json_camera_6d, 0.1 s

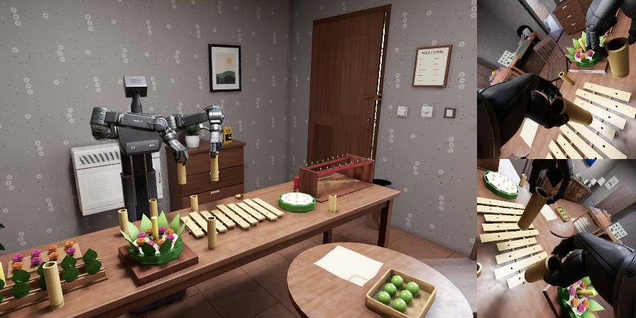R -280 18 1487, 2 97 25, 88 11 -46, 30, tips 13 16 104, 20 59 105, 6 59 105, -8 36 47, -18 35 43. L -124 -20 1523, 2 97 25, -2 -25 97, 30, tips 13 -17 104, 20 -59 106, 5 -60 106, -8 -36 47, -18 -35 43. Base. Camera 1488, -1 -97 -25
{"right": {"position": [-0.280, 0.018, 1.487], "rotation": [0.476, -0.228, 0.849, 0.879, 0.106, -0.464], "gripper": 0.030, "thumb": [0.013, 0.016, 0.104], "index": [0.020, 0.059, 0.105], "middle": [0.006, 0.059, 0.105], "ring": [-0.008, 0.036, 0.047], "little": [-0.018, 0.035, 0.043]}, "left": {"position": [-0.124, -0.020, 1.523], "rotation": [-1.000, 0.026, -0.014, -0.020, -0.250, 0.968], "gripper": 0.030, "thumb": [0.013, -0.017, 0.104], "index": [0.020, -0.059, 0.106], "middle": [0.005, -0.060, 0.106], "ring": [-0.008, -0.036, 0.047], "little": [-0.018, -0.035, 0.043]}, "base": [0.000, 0.000, 0.000]}

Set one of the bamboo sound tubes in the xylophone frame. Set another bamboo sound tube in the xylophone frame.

{"right": {"position": [-0.275, 0.019, 1.488], "rotation": [0.476, -0.226, 0.850, 0.879, 0.108, -0.464], "gripper": 0.016, "thumb": [0.015, 0.034, 0.100], "index": [0.019, 0.051, 0.104], "middle": [0.005, 0.052, 0.103], "ring": [-0.008, 0.035, 0.047], "little": [-0.018, 0.035, 0.043]}, "left": {"position": [-0.120, -0.018, 1.525], "rotation": [-1.000, 0.022, -0.015, -0.020, -0.249, 0.968], "gripper": 0.015, "thumb": [0.014, -0.030, 0.102], "index": [0.019, -0.053, 0.104], "middle": [0.005, -0.052, 0.103], "ring": [-0.009, -0.036, 0.047], "little": [-0.018, -0.035, 0.043]}, "base": [0.006, 0.036, 0.013]}
